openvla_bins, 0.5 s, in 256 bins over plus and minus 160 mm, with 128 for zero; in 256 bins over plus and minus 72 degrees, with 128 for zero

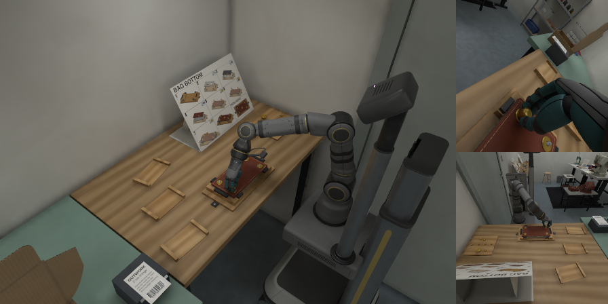R 20 130 1308, -1 76 65, -57 54 -62, 10, tips 11 27 104, 21 50 106, 5 49 105. Base. Camera 1006, 1 -76 -65

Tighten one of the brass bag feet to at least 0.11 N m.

128 128 128 127 201 191 0 129 130 127 128 127 127 127 126 127 128 128 128
